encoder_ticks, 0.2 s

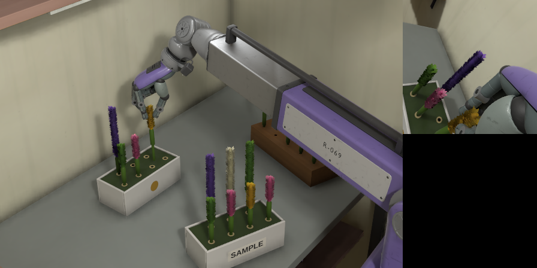R joints 16 98 206 30 -75 -55, 783 -113 226, 0 0 -100, 80 60 0, 9, tips 16 36 121, 23 61 122, 6 59 122, -8 29 64, -17 31 56. Torso joints 634. Camera -139 899 986, 52 -68 -52, -80 -59 -2
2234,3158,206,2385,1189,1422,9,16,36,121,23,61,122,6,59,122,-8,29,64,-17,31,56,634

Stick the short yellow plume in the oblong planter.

2231,3150,209,2389,1193,1413,0,17,55,113,21,50,119,6,49,118,-8,29,62,-17,31,57,634
